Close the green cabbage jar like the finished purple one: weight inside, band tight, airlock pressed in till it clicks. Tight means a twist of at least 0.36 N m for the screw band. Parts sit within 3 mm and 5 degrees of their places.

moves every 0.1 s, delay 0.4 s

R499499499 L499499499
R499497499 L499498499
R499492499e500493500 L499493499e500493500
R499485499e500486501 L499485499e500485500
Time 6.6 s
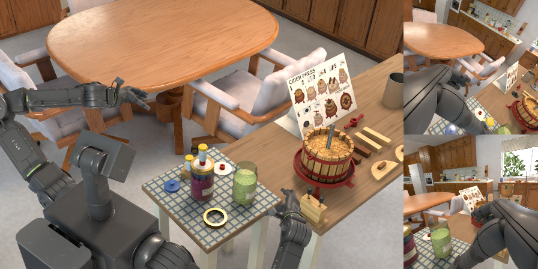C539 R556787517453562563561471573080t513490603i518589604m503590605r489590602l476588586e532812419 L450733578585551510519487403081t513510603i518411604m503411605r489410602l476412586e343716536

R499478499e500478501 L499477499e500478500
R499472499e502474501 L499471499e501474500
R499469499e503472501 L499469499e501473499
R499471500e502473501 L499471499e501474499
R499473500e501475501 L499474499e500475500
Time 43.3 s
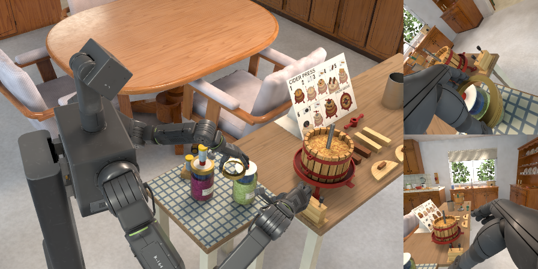C539 R558751493491562578590471533080t513490603i518589604m503590605r489590602l476588586e488776421 L529804579504600500402504481081t512506604i519409603m503409604r489413602l476415587e437783598

L502508505501499499500
hold
hold
hold
L499506500496500498500
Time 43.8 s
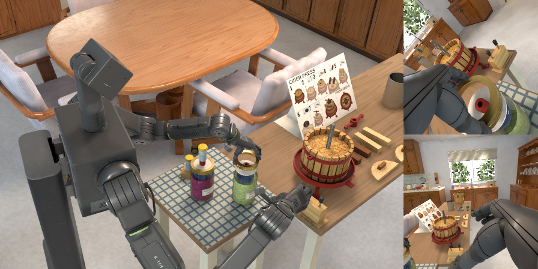C539 R558751493491562578590471533080t513490603i518589604m503590605r489590602l476588586e488776421 L539808590504600501403504475081t512505604i519409603m503409604r489413602l476415587e442781597

L499511500494500497500t502456496i496532504m501516501r502509502
L498514500494500497500
L498513500
L498511500
L499508500
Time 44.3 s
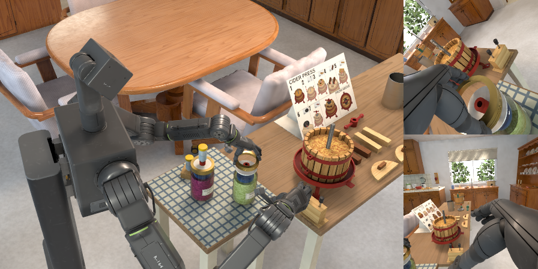C539 R558751493491562578590471533080t513490603i518589604m503590605r489590602l476588586e488776421 L539810590506600499404505474081t511506604i519409603m503409604r489412602l476415587e440782596

L499506500t501455496r502507501
L499504500
hold
hold
L499502501t500459497i497528504m502514500
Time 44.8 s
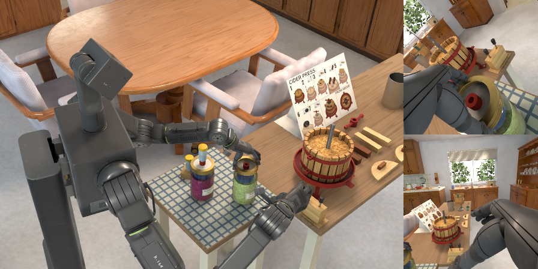C539 R558751493491562578590471533080t513490603i518589604m503590605r489590602l476588586e488776421 L539815589508600495404506474081t513506604i518409603m503410605r489413603l476415587e439783595

L499503501t500466499i497525504m502512500r502507501
L498506501500505499500t499472500i497522504m502511500r502506501
L498507501500513500500t498476501i497520504m502509501
L498508501500529500500t498478501i497519504
L497508502500543501500t498480501m502508501
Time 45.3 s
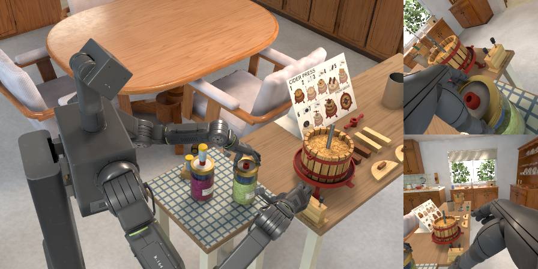C539 R558751493491562578590471533080t513490603i518589604m503590605r489590602l476588586e488776421 L539816589508600495404506474081t513505604i517408603m503409604r489413602l476415587e439783595

L497508503500552501500t498481501
L498507504500554501500t498482502
L499507504499555500500t498484502i498519505
L499506504499554500500t498488501i498514504m502506501r502505501
L499506503499547500500t499495501i499505502m500502501r500501500
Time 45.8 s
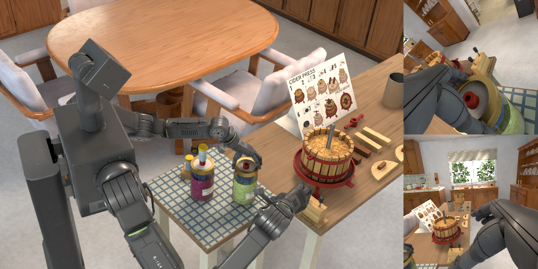C539 R558751493491562578590471533080t513490603i518589604m503590605r489590602l476588586e488776421 L539817590504600493402506520081t513506604i517407602m503408603r489412602l476415587e441777602

L499506502499538501500t499500500i500500499m499499500r500499500
L499505501500531501500t499501500i500499499m499499499r500498500l500499499
L498503500500522500500t498501500i500500499m500498498r500498500l500498499e550453462
Lt498501500i499500500m500498498r500498500l500497498
L495499496500505501500t499504499i499498499m500495497r500494497l500495497
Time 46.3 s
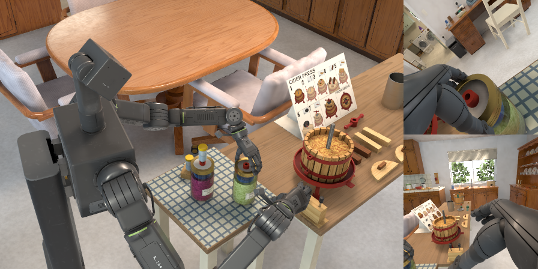C539 R558751493491562578590471533080t513490603i518589604m503590605r489590602l476588586e488776421 L539818591498600491442506581081t515508604i517404601m503407603r489411602l476415587e458764598

Lt498512494i500494495m500492495r500492495l500492494
L496498500501501500500t498510494m500494497
Lt499507494i501498498m501499499
Lt501500499i501502502m501502502
L497499499i501504503m500503502l499497497
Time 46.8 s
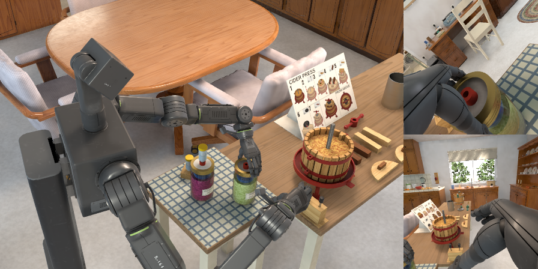C539 R558751493491562578590471533080t513490603i518589604m503590605r489590602l476588586e488776421 L539819591496600491459506591081t513516601i517400598m503401599r489404599l477411585e470752589

Lt501498502i500504503
L497498501500499500500
L500495504503496498500l499497497
L499494500505494498500e470530527
L496495495506492497500e466530532
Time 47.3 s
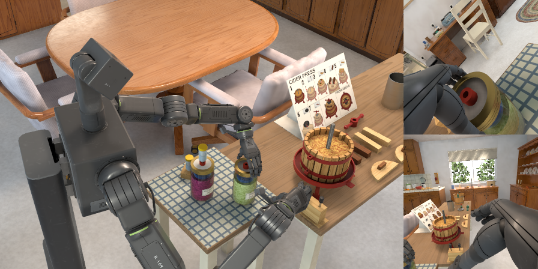C539 R558751493491562578590471533080t513490603i518589604m503590605r489590602l476588586e488776421 L539819591496600492459506591081t513520598i518401598m503401600r489401597l477408583e470752589

L494497492505489498500l500497497e470519528
L496498494504475498500e467519526
L498499497502459499500
L498499499500445499500l499497497
L497499499499438499500
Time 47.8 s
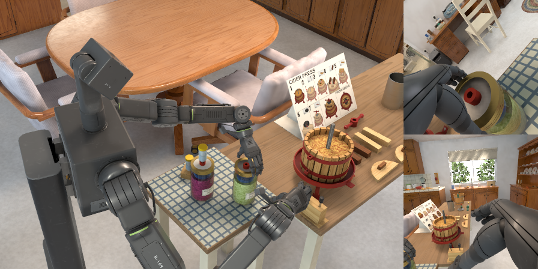C539 R558751493491562578590471533080t513490603i518589604m503590605r489590602l476588586e488775421 L540817591499600499451500587081t513520599i517402599m503401600r489401597l477407582e459761599

L498498499499435498500
L499498498499433498500
L500498499499433498500
L501498500500435498500
L500499501501448499500
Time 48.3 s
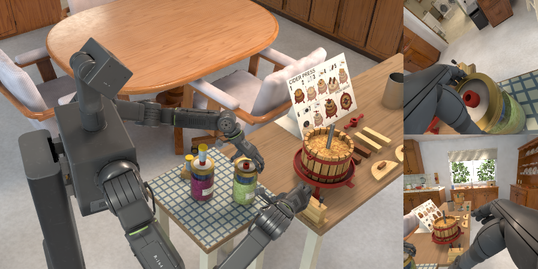C539 R558751493491562578590471533080t513490603i518589604m503590605r489590602l476588586e488775421 L539817590498600501403498526081t513520599i517402599m503401600r489401597l477407582e444770606

L499499500501462500500
L499499499500473500500e514501484
L500499497500478500500e521476509
L500500498500480500500e528453526
L498500502500479501500e533439528
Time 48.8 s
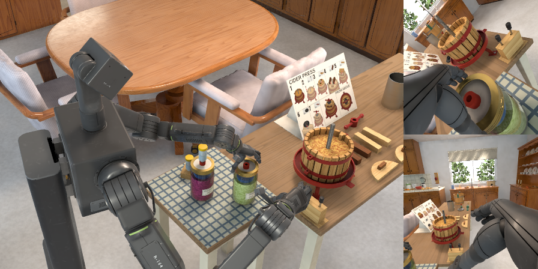C539 R558751493491562578590471533080t513490603i518589604m503590605r489590602l476588586e488775421 L539817590500600500418500443081t513520599i517402599m503401600r489401597l477407582e446778596

L496501507500483501500e526451517
L496499507500490501500
hold
hold
hold
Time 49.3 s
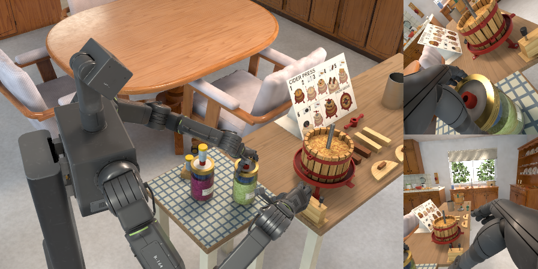C539 R558751493491562578590471533080t513490603i518589604m503590605r489590602l476588586e488776421 L540817589501600500440501420081t513520599i517402599m503401600r489401597l477407582e456762603

L500500500
L501500500e504495499
hold
L499499501
hold
Lt500496502i500504502m500503502r500502502l499506504
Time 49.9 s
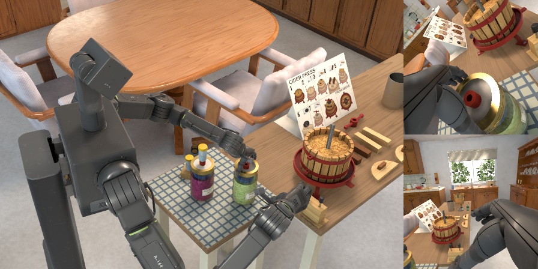C539 R558751493491562578590471533080t513490603i518589604m503590605r489590602l476588586e488776421 L539817590500600500442500418081t513520599i517402599m503401600r489401597l477407582e458759603

Lt500494503i500506503m500505503r500504503l500509506
Li500506503r500505503
Li500504503m500505503r500506503l500504502
Lt500495502i500503502m500505502r500506503l500504502
Lt500496502i501500500m500505502r500505502
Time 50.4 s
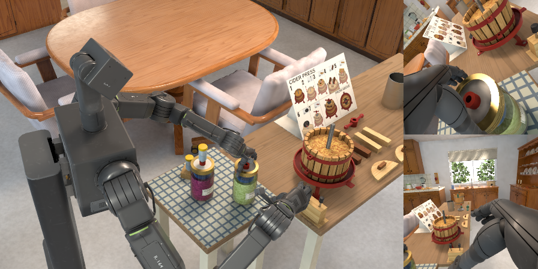C539 R558751493491562578590471533080t513490603i518589604m503590605r489590602l476588586e488776421 L540817590500600500442500418081t513518599i517404600m503402601r489402598l477411585e458758604

Li500500499m500505501r500505501l500501501
Lt500501499r500504500l500503501
Lt500495502i500504502m500499500l500496498
Lt500485504i500508504m500502501
Lt500476504i500513504m500505501
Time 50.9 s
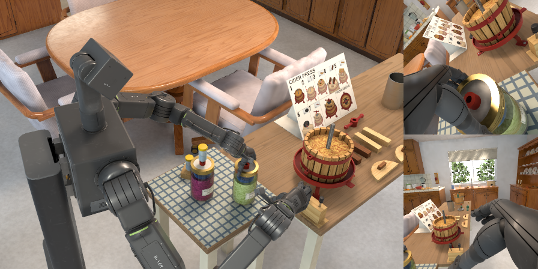C539 R558751493491562578590471533080t513490603i518589604m503590605r489590602l476588586e488776421 L540817590500600500442500418081t513513602i518407602m503410605r489410602l477418589e458758604

Lt500473504i499514504m500507501
L499501501i499516504m501508501r500501500
L499504501500505500500l500501500
L499507502500514500500
L499508502500531500500
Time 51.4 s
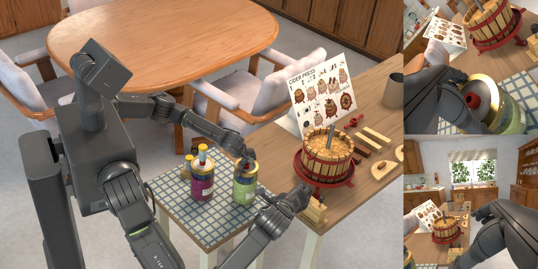C539 R558751493491562578590471533080t513490603i518589604m503590605r489590602l476588586e488776421 L540817590500600500442500418081t513510603i518408603m503410605r489413602l477415587e458758604

L498507501500547500500
L498507501500557501500e479487528
L498507501500561501500t500474504i499514504r500504501e484483524
L498507501499559501500e491482517
L498507501499556500500e498485509
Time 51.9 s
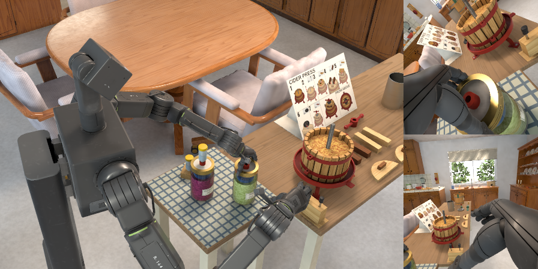C539 R558751492491562578590471533080t513490603i518589604m503590605r489590602l476588586e488776421 L540817590500600500425500434081t513510603i518409603m503411605r489414602l477416587e454757609

L499506502499553500500e503493501
L499506502500551500500e507504492
L500506501500552500500t500483503i500510503m500505501r501502501e513514482
L500506501499556500500t499496501i500502501m500501500r500501500e524516469
L499505500498554500500t498501500i500499500m500499500r500499500l500499500e532511460
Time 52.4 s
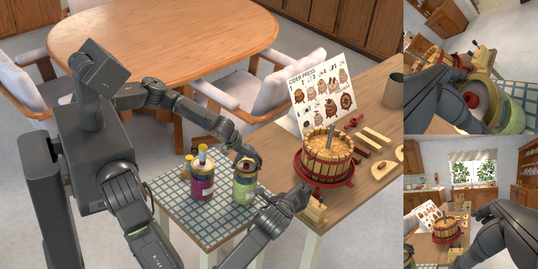C539 R558751493491562578590471533080t513490603i518589604m503590605r489590602l476588586e488775421 L539817590499600501401499516081t512510603i518408603m503410605r489414602l477416587e450749616

L499503499498537500500t498501499i499499499m500498499r500498500l500498499
L498499498499516500500t498500499i499501500m500498499r500497500l500498498
L498496499500497500500t499499500i499500499m500497498r500497500l500497498
L497496500500483500500t498502498i500494495m500494496r500491497l500492495
L498498501500467500500t498503498i500492494m500494497r500489495
